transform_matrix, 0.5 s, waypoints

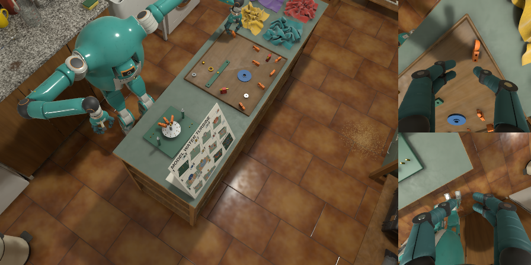R 387 -312 175, 1 0 -100, -18 -98 -1, 30, tips 0 -24 146, 12 23 147, -12 23 147. L 298 727 83, 0 -1 -100, 43 90 -1, 32, tips 0 25 145, 12 -24 147, -12 -24 147. Base. Camera 1165 -418 1520, -29 30 -91, 68 74 2
right matrix: 0.983 -0.184 0.010 0.387 -0.184 -0.983 0.004 -0.312 0.010 -0.005 -1.000 0.175; gripper: 0.030; thumb: 0.000 -0.024 0.146; index: 0.012 0.023 0.147; middle: -0.012 0.023 0.147
left matrix: -0.901 0.434 -0.002 0.298 0.434 0.901 -0.012 0.727 -0.003 -0.012 -1.000 0.083; gripper: 0.032; thumb: 0.000 0.025 0.145; index: 0.012 -0.024 0.147; middle: -0.012 -0.024 0.147
base: 0.000 0.000 0.000

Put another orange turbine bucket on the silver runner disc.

right matrix: 0.983 -0.184 0.010 0.387 -0.184 -0.983 0.003 -0.312 0.009 -0.005 -1.000 0.175
left matrix: -0.884 0.467 0.000 0.290 0.467 0.884 -0.002 0.758 -0.001 -0.002 -1.000 0.070
